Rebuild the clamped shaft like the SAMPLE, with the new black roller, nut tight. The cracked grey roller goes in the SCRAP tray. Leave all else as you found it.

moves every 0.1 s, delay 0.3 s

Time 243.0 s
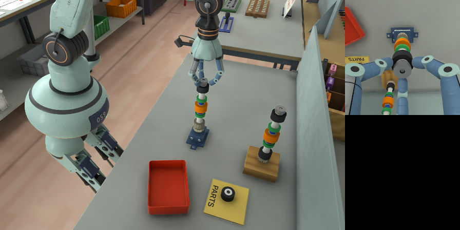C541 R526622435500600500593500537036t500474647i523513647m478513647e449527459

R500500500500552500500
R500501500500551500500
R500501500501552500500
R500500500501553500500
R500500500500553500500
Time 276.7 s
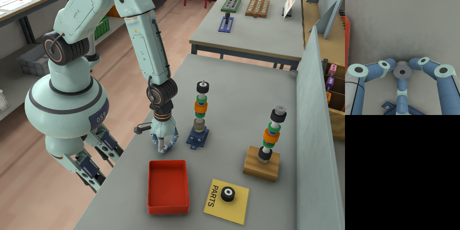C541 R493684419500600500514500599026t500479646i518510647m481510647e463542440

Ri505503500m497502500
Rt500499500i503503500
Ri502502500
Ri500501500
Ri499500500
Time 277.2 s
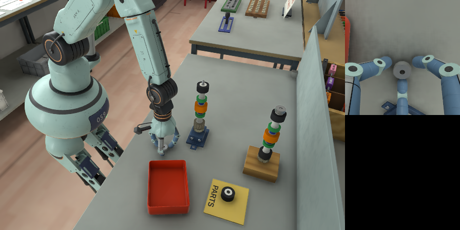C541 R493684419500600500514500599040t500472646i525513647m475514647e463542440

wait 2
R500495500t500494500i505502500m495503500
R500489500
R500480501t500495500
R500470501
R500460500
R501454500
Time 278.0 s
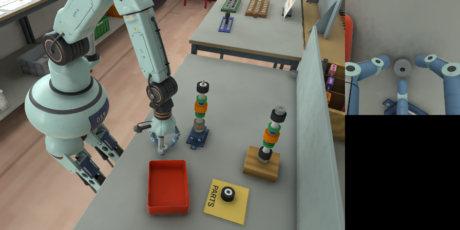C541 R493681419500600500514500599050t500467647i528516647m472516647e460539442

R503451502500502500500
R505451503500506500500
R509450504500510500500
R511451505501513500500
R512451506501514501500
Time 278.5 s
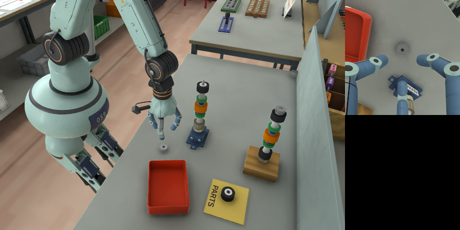C541 R494657420500600500516500599052t500466646i530517647m471517647e445526452

R513453507500515501500
R515453508500515500500
R517455508501515500500
R525463512501516500500
R535471516501517500500
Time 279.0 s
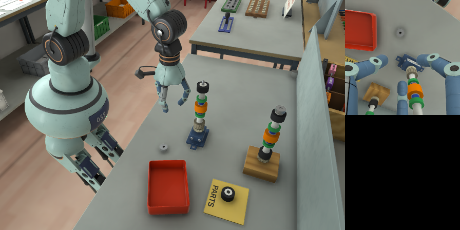C541 R500629423500600499541501591052t500466646i530517647m471517647e434521460

R542484519500517500500
R543496520500515500500
R535511517501511500500
R525522511501508499500
R513525505
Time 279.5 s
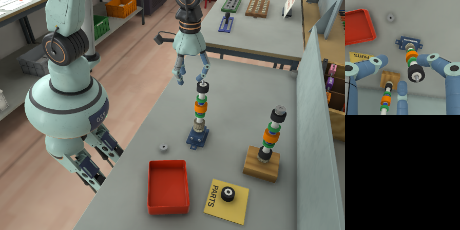C541 R518614431500600499567501574052t500466646i530517647m471517647e442523460

R503522502500501499500
R500517500
R500512500
R500507500
hold
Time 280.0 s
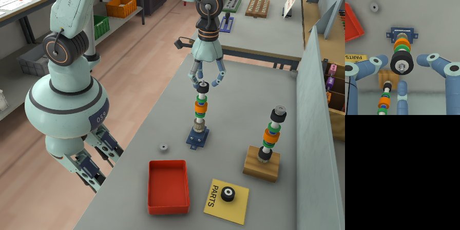C541 R527624436500600500574500567052t500466646i530517647m470517647e450527459

hold
hold
R499500500
Rt500506500i495497500m505498500
R499500500t500511500i491495500
Rt500507500i494497500m505497500
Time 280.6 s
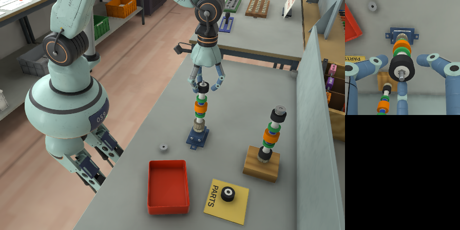C541 R526627436500600500574500567052t500466646i530517647m470517647e450528459

Rt500505500i495498500m504497500
Rt500499500i499500500m504497500
Rt500503499i497498499m503498499
R500499500t500504498i495497498m504498498
R500495500
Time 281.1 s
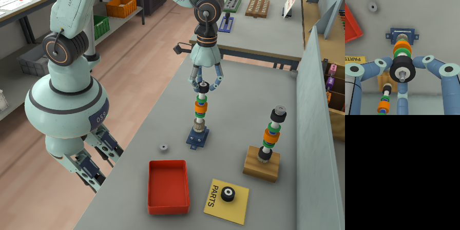C541 R526627436500600500574500567039t500473647i523513647m475514647e450527459

R500490500
R500482500t500504499
R500476500i496497499
R500474501
R502475504
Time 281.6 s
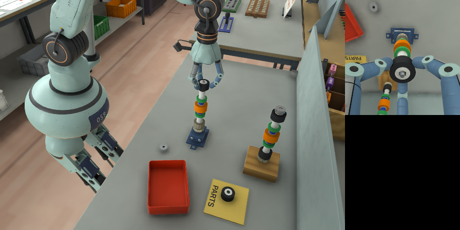C541 R526622436500600500574500567038t500474646i523513646m476514646e449527459

R509481513
R517489522
R525497531
R529504536
R527518535
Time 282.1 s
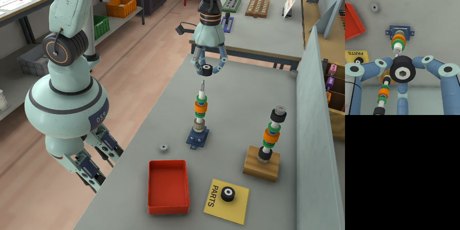C541 R530611441500600500574500567038t500474646i523513647m476514646e448526461

R523531531
R516541522
R511547514
R509549511
R509549511
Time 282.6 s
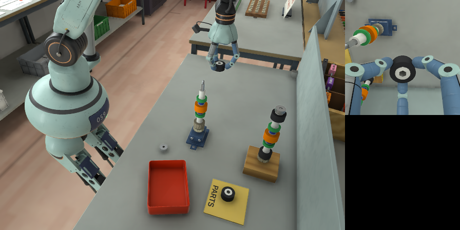C541 R543623458500600499574500567038t500474646i523513647m476514646e460533465

R508550511
R507551509
R506549507
R504550506
R503548504
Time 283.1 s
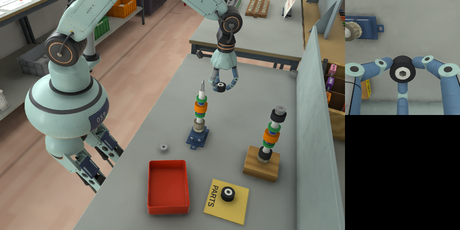C541 R547651464500600500574500567038t500474646i523513647m476514646e472543466

R502544501
R500534500
R500525500
R500517500
R500511500
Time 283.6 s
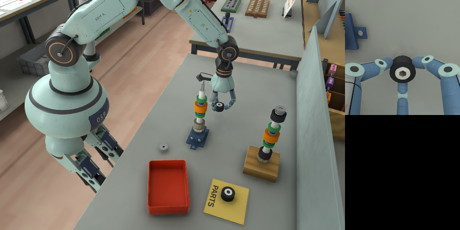C541 R549675466500600500574500567038t500474646i523513647m476514646e483555466

R500506500
hold
hold
hold
R500500500
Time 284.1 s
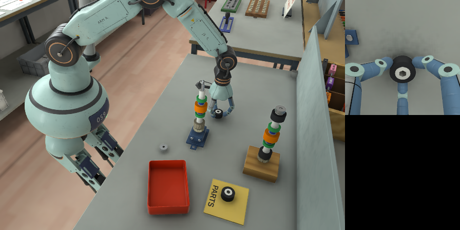C541 R549681466500600500574500567038t500474646i523513647m476514646e485558466

R500502500
R500503500
R500503500
R500503500t500503499i496496498
R500503500
R500504500
R500504500
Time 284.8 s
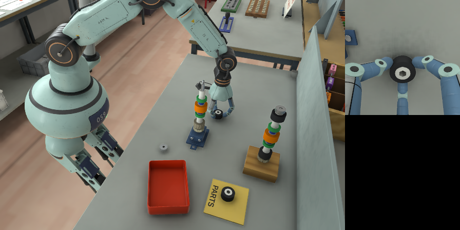C541 R549682466500600500574500567038t500474646i523513647m476514646e485559466

R500500500
hold
R500500500
hold
hold
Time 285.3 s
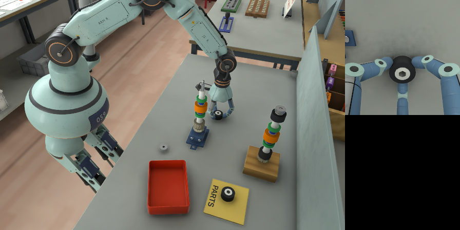C541 R549683466500600500574500567037t500474646i523512646m476514646e486560466

hold
Ri497498499m502498500
Rt500501500i499499500m501499500
Rt500499500i501500500m499500500
Rt500497500i503501500m498502500
Rt500495500i504502500m496503500
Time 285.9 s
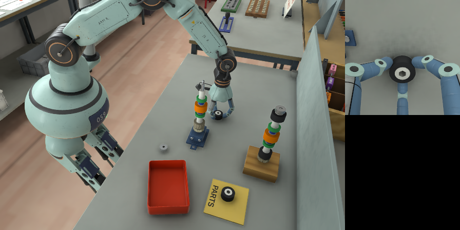C541 R549683466500600500574500567038t500474646i523513646m475514647e486560466

Rt500493500i506504500m495503500
Rt500495500m497502500
hold
hold
hold
R499496500
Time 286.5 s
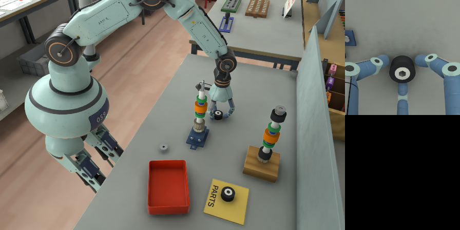C541 R549683466500600500574500567051t500466647i529516647m471517647e486560466

R499491500
R500483500
R500474500t500494500i505503500m495503500
R500465500t500492500i506504500m493503500
R499460500
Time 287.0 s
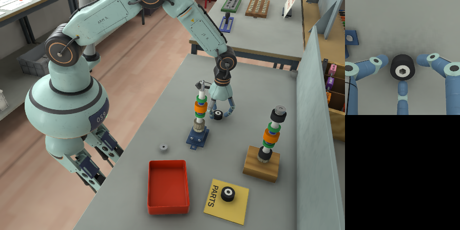C541 R549679466501600500574500567052t500466647i530517647m471517647e484557466

R495458498498500500500
R489460496495500500500t500499500
R479469492490500499500
R469476488486501497500
R464479486483501497500
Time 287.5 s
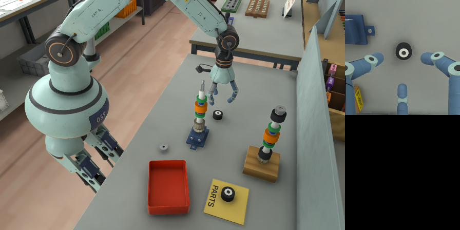C541 R546658465501600496574502567067t500458647i536520647m464520647e474545467

R464481484483500497500
R470487480483500497500
R476493475483500497500
R485500471486500498500
R492505468489501499500
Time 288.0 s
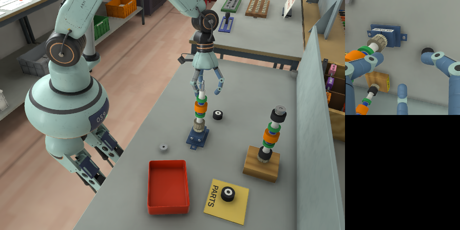C541 R529647455508594468575516564067t500458647i536521647m464520647e458531470

R498508470493501499500
R502508476497500500500t500505500i496498500m504498500
R503505483t500504499i495497499m505498499
R503503490t500504500i497498500m503498500
R501502495t500503499i496498499m504498499
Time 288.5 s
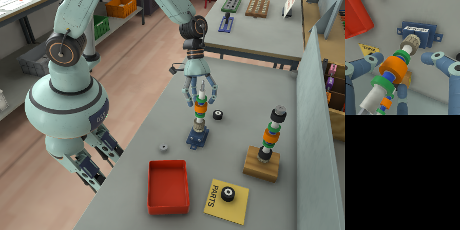C541 R525649439510588453576524561066t500459647i535520647m464520647e458531468

Rt500499500i500500501m500500501
Rt500500501
Rt500500501
hold
R500500501
Rt500506500i494497500m506496500
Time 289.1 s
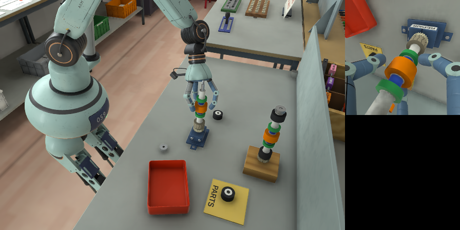C541 R526650437510587453576524561059t500463647i532519647m468519647e459532467

R500500501t500502499i497498499m503498499
Rt500504499i494497498m506497498
Rt500505500i495497500m506497500
Rt500504500i496498500m504498500
Rt500504501i497498501m503498501
Rt500501499i499499499m502499499
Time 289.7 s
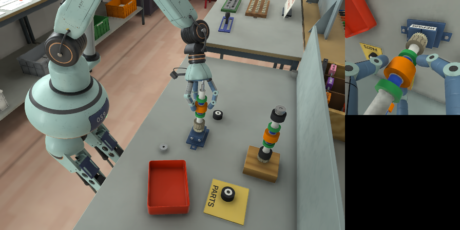C541 R526650437510587453576524561048t500467646i527516646m472516646e459532467

Rt500503499i497498499m505497498
R500500500
R500496500t500505499i496498499m505496498
R500491500
R500482500
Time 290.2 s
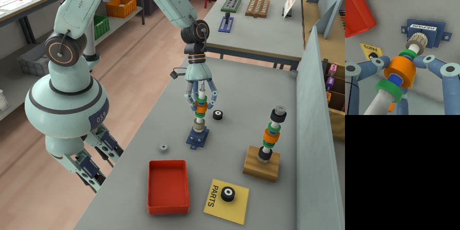C541 R526650437510587453576524561043t500469646i524514646m475515646e459532467

R500476500
R499477500502500500500
R500482500505501501500
R500489498510502502500
R500493498515502503500
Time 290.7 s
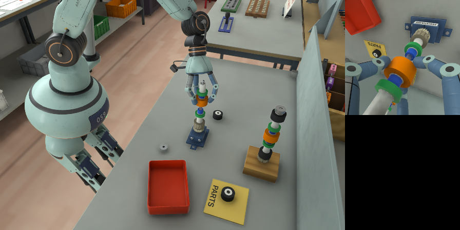C541 R526640437510588454576523561042t500470647i524514646m474515646e453528467

R500495497517502503500
R500496497518502503500
R500496497517502503500
R501496496517502503500
R501496496518502502500
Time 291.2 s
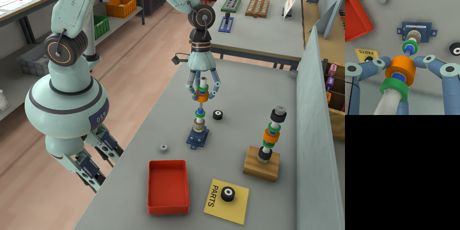C541 R526637436504597478577511563042t500471646i524514647m475516646e451528462

R501497497516502502500
R500498498507502501500
R500499500497501500500i496500499m503494499
hold
hold
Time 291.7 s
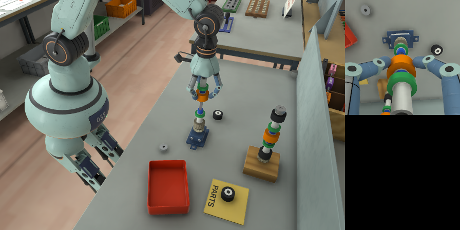C541 R526635436500600503579498561041t500471646i524513646m476516646e454530457

hold
R500497499t500505499i496498499m506493498
R500493499t500506498i494497498m508492497
R500487499
R500481500
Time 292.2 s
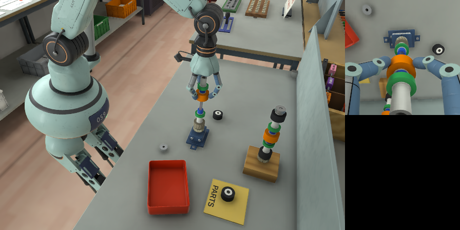C541 R526635436500600500579500561041t500471647i523514646m475515647e453529458

R500477500m507492497
R499474499
R499474499
R499474500
R499474502
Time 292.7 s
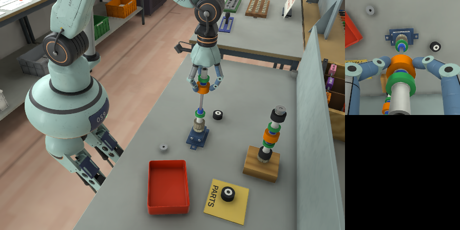C541 R526624436500600500579500561040t500471646i522513646m475515647e449527459

R499476506
R499483516500499500500
R498490526
R496497536500499500500
R496504541500499500500
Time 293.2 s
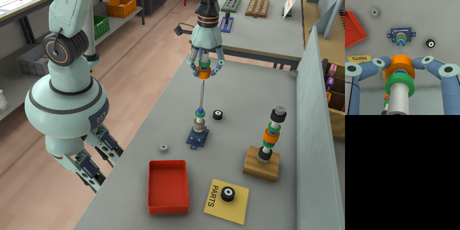C541 R526611441500600500579500561040t500470647i522513646m474514647e445524461

R496515541500498500500
R497526536500498500500
R498536526501498500500
R498542518t500507498i496498499
R498546514500499500500
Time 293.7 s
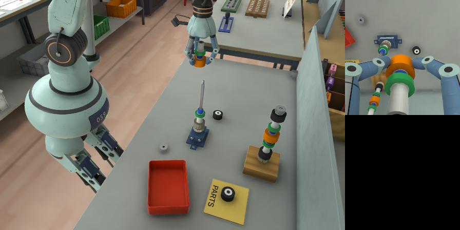C541 R523619461500600499577500564040t500470647i522513646m474514647e442523466

R499546513500498500500
R499547513
R499546511500499500500
R499547510500498500500
R500546509
